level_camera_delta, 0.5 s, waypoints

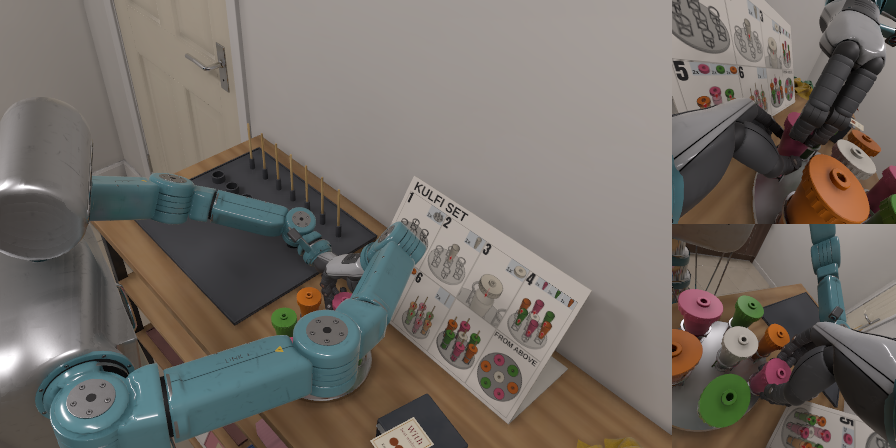R 21 962 845, 0 100 0, -80 0 60, 40, tips 16 19 124, 22 74 125, 4 74 125. L 23 1014 853, -3 44 -90, -100 0 3, 15, tips 15 -26 124, 15 -68 125, 7 -44 65. Base. Camera 1083, 0 67 74, 100 -1 0

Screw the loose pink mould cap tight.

R500503502500578499486t500517497i499490498m501494499 L500501500500500500485t502477493i503523492m500499498 B500500500
